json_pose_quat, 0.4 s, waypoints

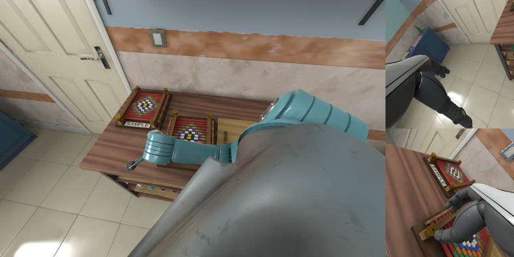R 374 -187 940, 5 -2 -100, 85 -52 5, 51, tips 15 14 124, 24 80 126, 6 80 125. L 367 336 1104, 0 0 -100, -100 0 0, 96, tips 15 12 123, 21 -106 124, 4 -106 125. Base. Head -52 51. Camera 97 -60 1415, 39 -49 -78, -78 -62 0
{"right": {"position": [0.374, -0.187, 0.940], "rotation": [0.020, 0.872, 0.488, 0.019], "gripper": 0.051, "thumb": [0.015, 0.014, 0.124], "index": [0.024, 0.080, 0.126], "middle": [0.006, 0.080, 0.125]}, "left": {"position": [0.367, 0.336, 1.104], "rotation": [0.000, 0.707, -0.707, -0.001], "gripper": 0.096, "thumb": [0.015, 0.012, 0.123], "index": [0.021, -0.106, 0.124], "middle": [0.004, -0.106, 0.125]}, "base": [0.000, 0.000, 0.000], "head": [-0.900, 0.895]}

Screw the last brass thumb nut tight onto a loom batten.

{"right": {"position": [0.390, -0.189, 0.975], "rotation": [0.069, 0.921, 0.383, 0.030], "gripper": 0.052, "index": [0.024, 0.080, 0.125], "middle": [0.006, 0.080, 0.126]}, "left": {"position": [0.367, 0.336, 1.105]}, "head": [-0.898, 0.895]}
